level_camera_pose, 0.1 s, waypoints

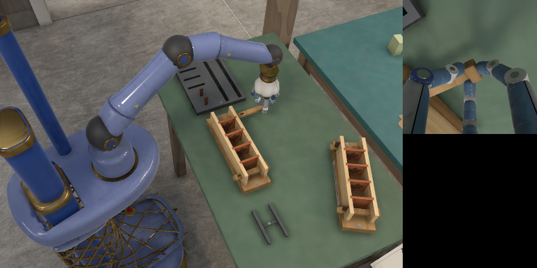R 222 1093 939, 3 100 2, 82 -1 -57, 17, tips 0 -16 145, 15 9 146, -15 8 145. Base. Camera 1153, -1 81 59, 100 1 0
R556773485503600502582499443017t500500500i500500500m500500500 B500500500

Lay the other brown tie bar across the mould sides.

R556773484502600501582499443002t500523487i469482476m529487480
